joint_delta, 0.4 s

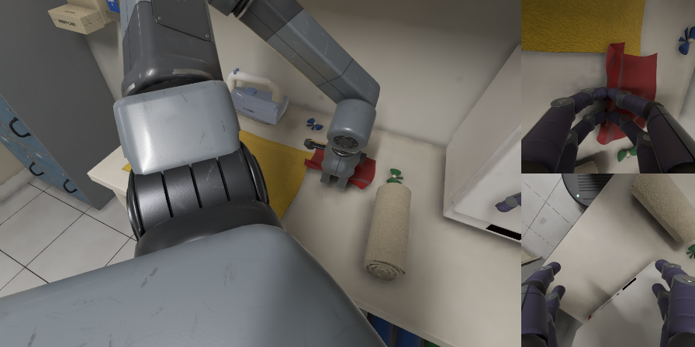R joints 92 13 -83 91 92 -97 -12, 608 105 198, 0 0 -100, 0 100 0, 151, tips 22 -87 176, 22 87 176, -22 87 176, -22 -87 176. L joints 1 120 -31 125 -107 46 89, 444 485 25, 26 29 -92, 62 68 39, 0, tips 22 8 176, 22 -10 177, -22 -10 176, -22 8 177. Torso joints 663. Head 71 49. Camera 75 74 602, 21 62 -75, 95 -32 0

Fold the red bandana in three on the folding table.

L468453558491471550525500t500475487i500536479m500535479r500465479
